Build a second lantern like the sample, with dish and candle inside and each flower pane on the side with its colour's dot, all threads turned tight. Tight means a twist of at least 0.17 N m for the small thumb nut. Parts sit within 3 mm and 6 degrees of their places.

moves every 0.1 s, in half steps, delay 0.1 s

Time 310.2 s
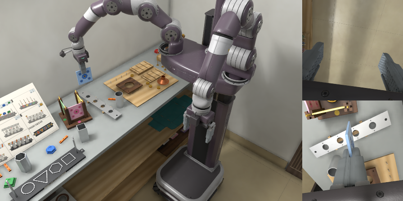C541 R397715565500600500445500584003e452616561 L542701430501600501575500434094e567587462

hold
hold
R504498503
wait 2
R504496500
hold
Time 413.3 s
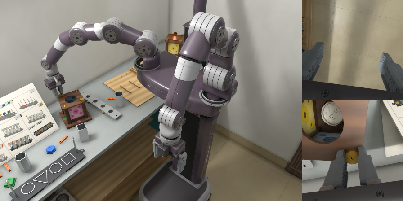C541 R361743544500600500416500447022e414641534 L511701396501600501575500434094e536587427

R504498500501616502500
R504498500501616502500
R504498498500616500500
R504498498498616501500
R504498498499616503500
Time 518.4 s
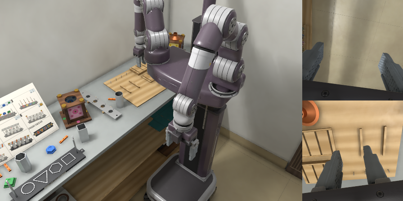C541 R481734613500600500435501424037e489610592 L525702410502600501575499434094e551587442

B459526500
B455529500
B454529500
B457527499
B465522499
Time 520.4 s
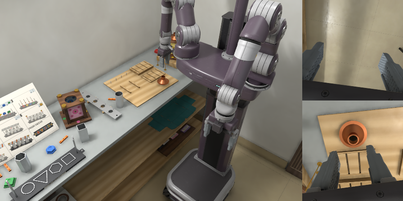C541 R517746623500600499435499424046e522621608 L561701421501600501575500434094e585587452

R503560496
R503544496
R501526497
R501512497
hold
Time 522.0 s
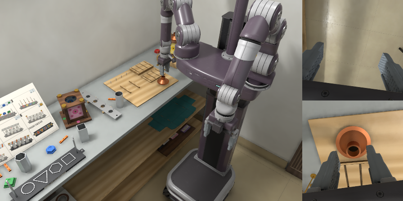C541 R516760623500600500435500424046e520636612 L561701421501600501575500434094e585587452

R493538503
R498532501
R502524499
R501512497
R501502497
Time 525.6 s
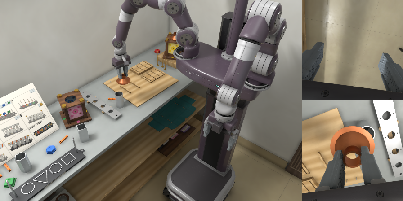C541 R447726563501600501418501443029e482608557 L561701421501600500575500434094e585587452

R423498428496508502500
R434498436497506504500
R450498451499506503500
R467498469
R486498485
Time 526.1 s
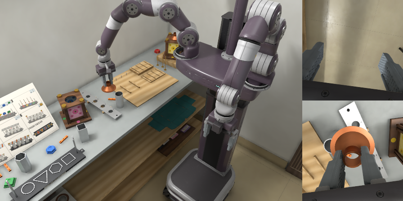C541 R431726548500600501415501448029e475614548 L560701421501600501575500434094e585587452

R497498495
R502498499500502500500
hold
hold
hold
hold
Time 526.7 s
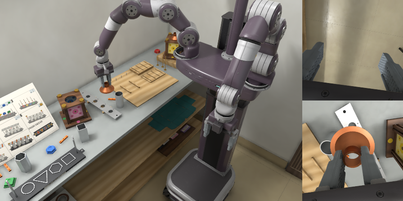C541 R430726548500600500414501449029e474615547 L561701421501600501575500434094e585587452

R504496500
R505496502
hold
hold
hold
B503497500
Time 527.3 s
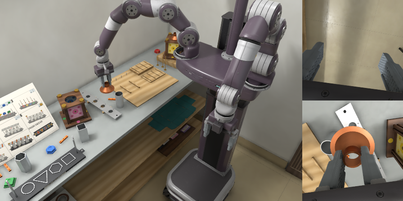C541 R431726548500600500414500449029e475614547 L561701421501600501575500434094e585587452

B512490500
B524481500
B533472500
B538468500
B540467500
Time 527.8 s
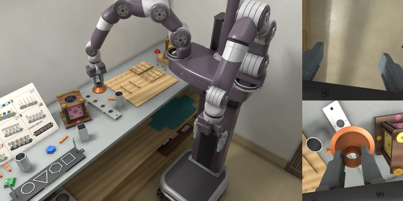C541 R413726545500600500414500449029e457615544 L543701418501600501575500434094e567587449

B535471500
B526478501
B515488500
hold
hold
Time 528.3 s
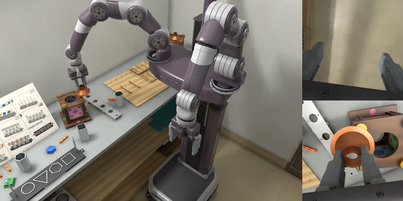C541 R397726543501600500414501449029e442614542 L527701416501600501575499434094e553587447

hold
hold
hold
hold
hold
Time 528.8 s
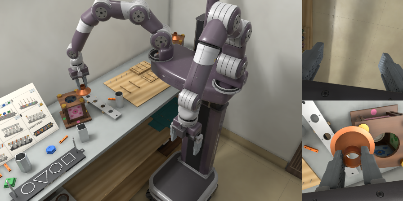C541 R397726543501600501414501449029e442615542 L527701415501600501575499434094e552587447

hold
hold
hold
R475502494500502500500
R446504490
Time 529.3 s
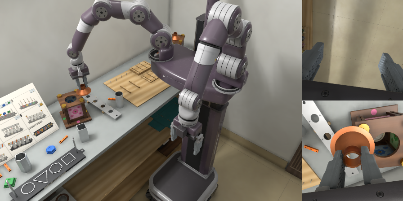C541 R396726542500600500414501449029e441616542 L528701416501600501575500434094e552587447

R428506488501504502500
R422508486499506503500
R441518488499504503500
R463528493
R483528497
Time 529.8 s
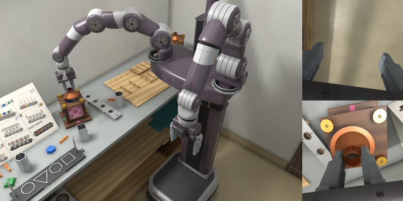C541 R378731539501600500412501452029e433630540 L528701416501600501575500434094e552587447

R497520499
R503508501
R504500500
hold
hold
hold
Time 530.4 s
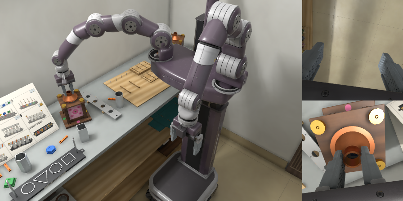C541 R378734539500600500412500452029e432633540 L528701416501600501575500434094e552587447

R503498501
R504500503
R505504502
R504508500
R502510499
R502508499
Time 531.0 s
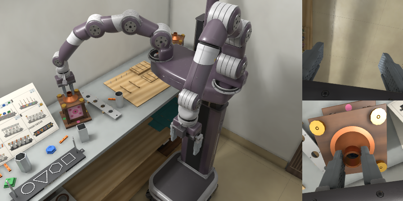C541 R378737539500600500412500452029e432635540 L528701416501600501575500434094e552587447

hold
hold
hold
R504500500500500500516
hold
hold
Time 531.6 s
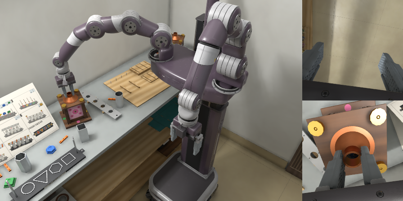C541 R378737539500600500412500452045e432635540 L528701416501600501575500434094e552587447

hold
R503484501
R503462501
R507440497
R514426491
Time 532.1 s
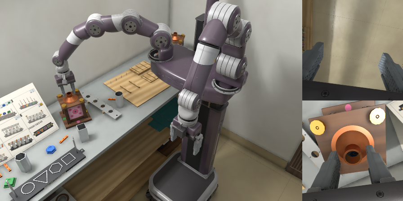C541 R378732539499600500412500452045e433629540 L528701416501600501575500434094e552587447

R522424485
R533428475
R533442473
R527458478
R518474487
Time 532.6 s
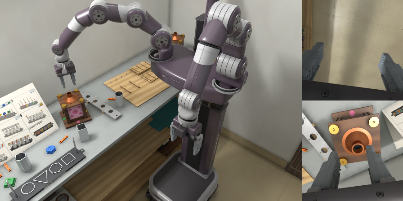C541 R384714534499600500412499452045e440613537 L528701416501600501575500434094e552587447

R509488496
hold
hold
hold
hold
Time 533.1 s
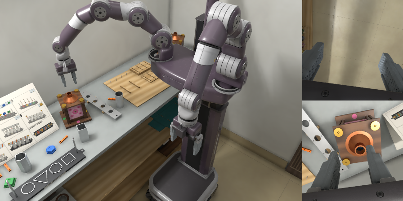C541 R385712533500600500412500452045e441612537 L528701416501600501575500434094e552587447

hold
hold
hold
hold
hold
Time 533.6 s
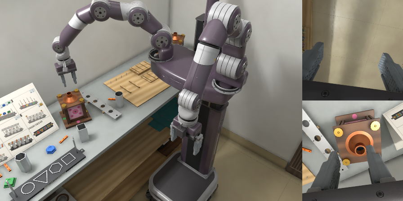C541 R386712533500600500412500452045e441612537 L528701416501600501575500434094e552587447

hold
hold
hold
hold
hold
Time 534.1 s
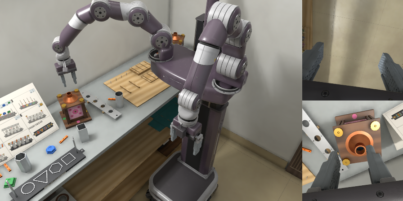C541 R386712533500600500412500452045e441612537 L528701416501600501575500434094e552587447

done
